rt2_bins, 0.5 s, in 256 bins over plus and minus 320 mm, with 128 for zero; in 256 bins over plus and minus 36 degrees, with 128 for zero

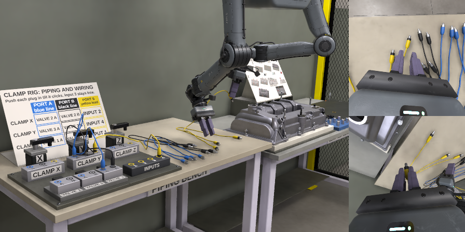R 243 -69 193, 16 18 -97, -77 64 0, 12. L 161 184 60, -58 15 -80, 25 97 0, 20. Base. Camera -997 1510 537, 70 -68 -22, -69 -72 2

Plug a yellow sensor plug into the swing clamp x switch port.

0 128 128 128 128 128 128 255 119 131 123 132 143 117 200 128 128 128
